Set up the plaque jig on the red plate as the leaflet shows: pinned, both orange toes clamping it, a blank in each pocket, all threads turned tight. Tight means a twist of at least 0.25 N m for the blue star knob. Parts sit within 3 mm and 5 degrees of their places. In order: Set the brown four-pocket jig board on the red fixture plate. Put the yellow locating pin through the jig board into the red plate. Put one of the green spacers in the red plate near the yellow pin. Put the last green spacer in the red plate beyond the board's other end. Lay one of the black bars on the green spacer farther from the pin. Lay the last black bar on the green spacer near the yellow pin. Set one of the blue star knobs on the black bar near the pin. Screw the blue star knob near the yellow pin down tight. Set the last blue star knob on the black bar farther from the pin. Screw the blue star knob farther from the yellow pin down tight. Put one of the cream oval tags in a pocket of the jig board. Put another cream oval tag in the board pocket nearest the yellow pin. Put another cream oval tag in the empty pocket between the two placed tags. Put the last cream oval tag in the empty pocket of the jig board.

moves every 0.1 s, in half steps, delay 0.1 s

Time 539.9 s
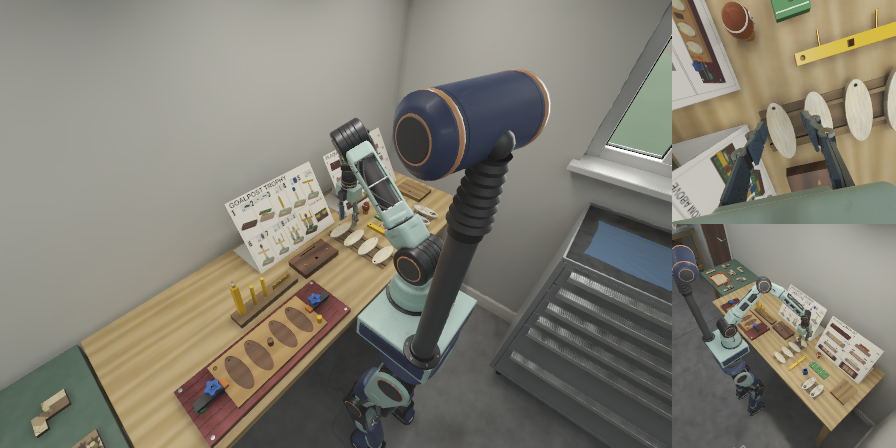C540 R508721512501600500573500431060e505595444

hold
R500500500500500500495
hold
hold
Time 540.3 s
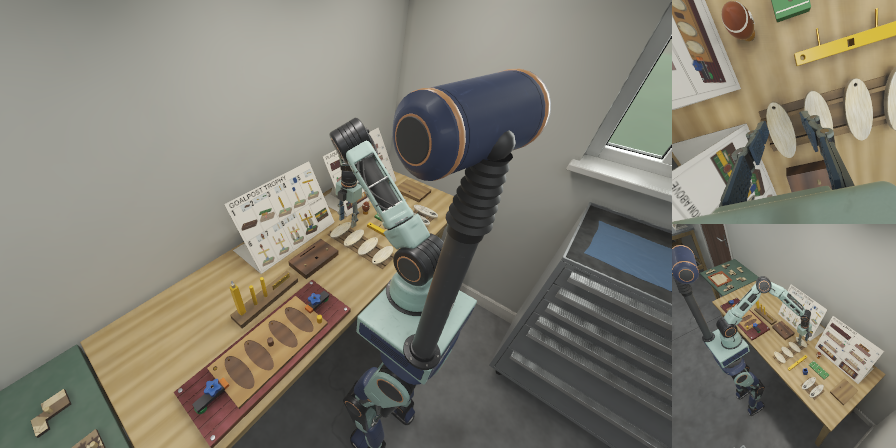C540 R508721512501600500573500431055e505595443

hold
R496504501500498502500
R488512502
R483520504500498500500
R483524506
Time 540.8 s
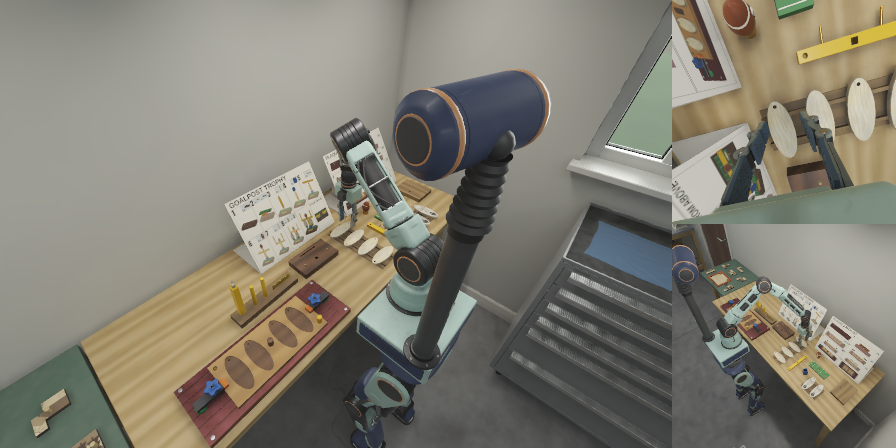C540 R507722512500600500573500432055e505596444

R489524505500498500500
R496522501
R498516500
R500508500
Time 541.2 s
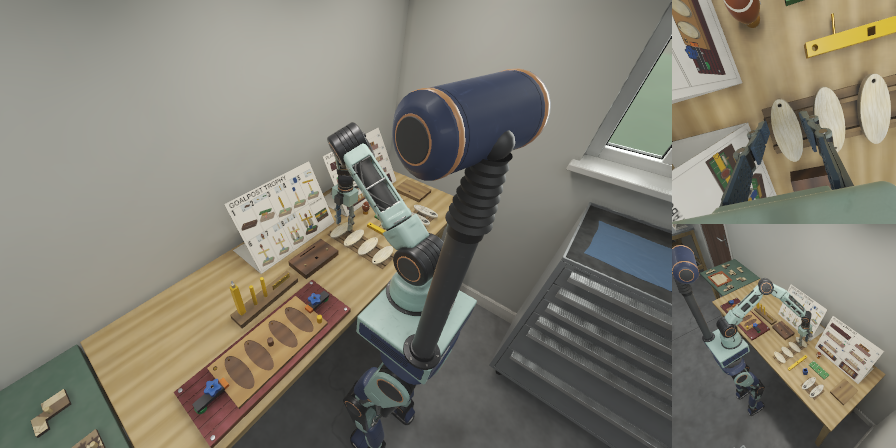C540 R505727513500600500574500433055e504600446

hold
hold
R500500500500500500460
R500500500500500500460
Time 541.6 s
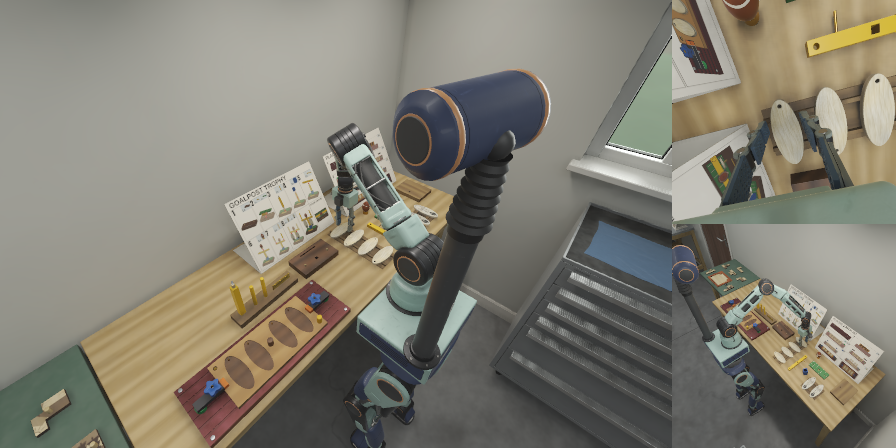C540 R505728513500600500574500433055e504600447

R500500500500500500460
R500498500500500500460
R500500500500500500490
R500500500500500500490
